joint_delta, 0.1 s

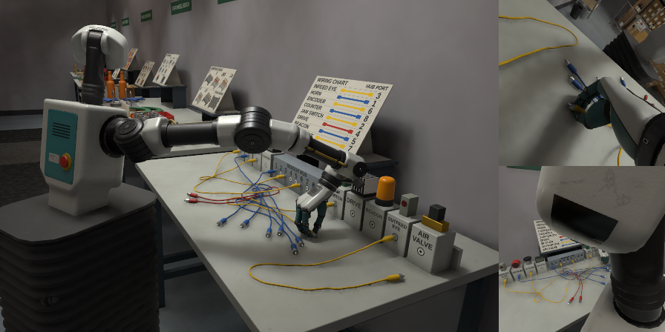R joints -44 114 45 -43 101 -11, 322 -613 15, 0 0 -100, -83 55 0, 9, tips 15 33 124, 24 57 125, 6 57 125, -10 40 63, -21 39 57. Torso joints 193. Base. Camera -644 -1006 522, 81 51 -29, 54 -84 3

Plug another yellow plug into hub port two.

R533496508477519509491t502523492i498489496m500490496r500500498l501500498 B500500500
